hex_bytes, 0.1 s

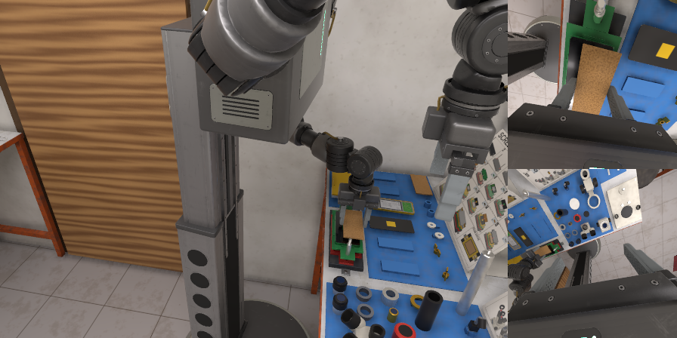R 273 295 431, 0 100 0, -34 0 -94, 110. L 305 705 843, 0 100 0, 98 0 -19, 57. Base. Camera 775, 0 53 85, 100 -1 0

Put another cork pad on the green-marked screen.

8008008008008008000007F87CC8048008008008F7800800800
